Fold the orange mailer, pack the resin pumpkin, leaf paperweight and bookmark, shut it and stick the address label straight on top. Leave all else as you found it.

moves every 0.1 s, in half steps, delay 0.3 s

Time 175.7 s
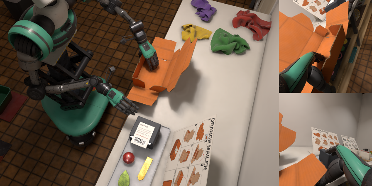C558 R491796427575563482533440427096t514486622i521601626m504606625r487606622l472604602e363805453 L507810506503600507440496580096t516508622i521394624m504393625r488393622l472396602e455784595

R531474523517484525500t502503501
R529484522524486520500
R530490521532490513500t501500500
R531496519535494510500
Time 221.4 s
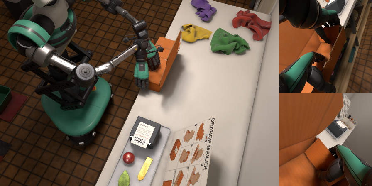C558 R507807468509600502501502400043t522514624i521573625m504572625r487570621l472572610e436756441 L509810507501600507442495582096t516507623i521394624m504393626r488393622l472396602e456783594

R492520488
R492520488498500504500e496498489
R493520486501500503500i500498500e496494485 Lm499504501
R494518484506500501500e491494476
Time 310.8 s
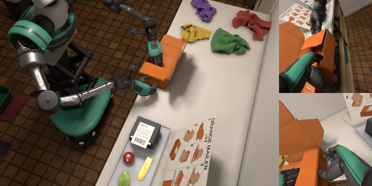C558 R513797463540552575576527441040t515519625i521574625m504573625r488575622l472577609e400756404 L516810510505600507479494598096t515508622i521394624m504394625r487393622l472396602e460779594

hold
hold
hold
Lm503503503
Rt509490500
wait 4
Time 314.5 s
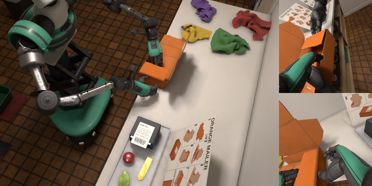C558 R513798462542552575575526440055t518512624i521582626m504582625r487582622l472584610e400756404 L516810510505600507479494598096t515508622i521394624m504393625r487393622l472396602e460779594

R518506495500494500500t499487493i500509498
R519504493500494500500t498497498
R517506492501494498500t497505502
R519504493501494498500t497509505
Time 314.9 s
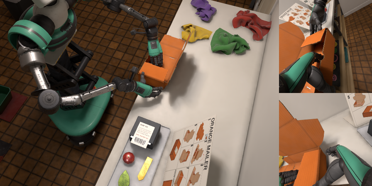C558 R516798462540551576578525442096t523474617i521604625m504603625r487605622l472602604e401756404 L516810510505600507479494598096t515508622i521394624m504393625r487393622l472396602e460779594

R518506491501494498500t496512506
R518508491t496514507
R518508491498496499500t496514506 Lm502503503
R519510493498496499500t495515506
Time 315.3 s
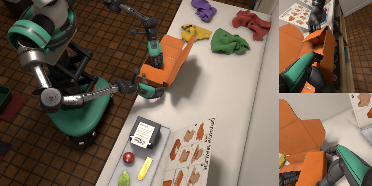C558 R518798461536550578581525447096t522475617i521602625m504606625r487607622l472604602e404754405 L516810510505600507479494598096t515508622i521394624m504393625r487393622l472396602e460779594

R519510493498496499500t494518506
R518512491498496499500t493520506
R518514491498496499500t491520506
R518516489498496499500t489520505
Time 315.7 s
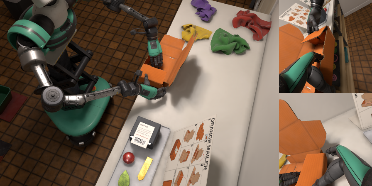C558 R520798460534549580583524450096t523479620i521602625m504606625r487607622l472604602e406752406 L516810510505600507479494598096t515508622i521394624m504393625r487393622l472396602e460779594

R520516490499496497500t488521505e513500506 Lm503504502
R520516490499496497500t486523505
R520516490497496496500t485523505
R519518491496494498500t484525505
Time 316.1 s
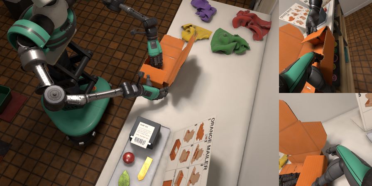C558 R522798459531549581585524453096t523482621i521602625m504606625r487607622l472604602e408752407 L516810510505600507479494598096t515508622i521394624m503393626r487393622l472396602e460779594

R521520497498484499500t484526505
R522522506498474499500t484526504 Lm504505502
R522522510499466497500t483526504
R519522511500466496500t482526504
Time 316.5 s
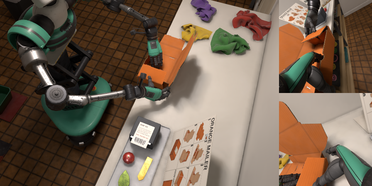C558 R525797459528548583587524457096t520483621i521602625m504606625r487607622l472604602e410753408 L516810510505600507479494598096t515508622i521394624m503393625r487393622l472396602e460779594

R507522510500478496500t482527504 Lm504506502
R493520506t481527504
R485520508t480526503i501504499
R482522511t479523502i501503499 Lm504506503
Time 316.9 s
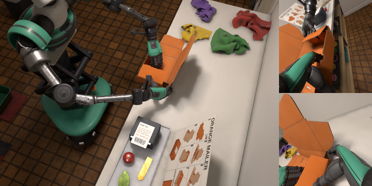C558 R526797462508546589595524479096t520484622i520602625m504606625r487607622l472604602e416760415 L516810510505600508479494598096t515508622i521394624m503392625r487393622l472396602e460779594

R478522514t477521501i502501500
R475524517t476517499
Rt474513498i502494502
R489528515t473506497i501494503
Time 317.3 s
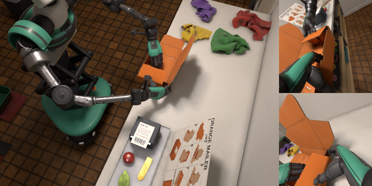C558 R523797462508545589595525479096t521494625i520611622m504607625r487607622l472604602e414760414 L516810510505600507479494598096t515508622i521394624m504393625r487393622l472396602e460779594

Rt473501495i501495502
Rt473498495
Rt473496494i499501500
Rt474494494
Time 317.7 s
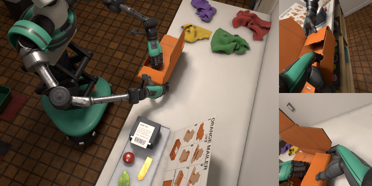C558 R521796463508545589595524479088t519503627i522605625m504607625r487607622l472604602e412760412 L516810510505600507479494598096t515508622i521394624m504393625r487393622l472396602e460779594

Rt475492493
Rt475491492 Lm503506503
Rt475491492
Rt476492492i500502499
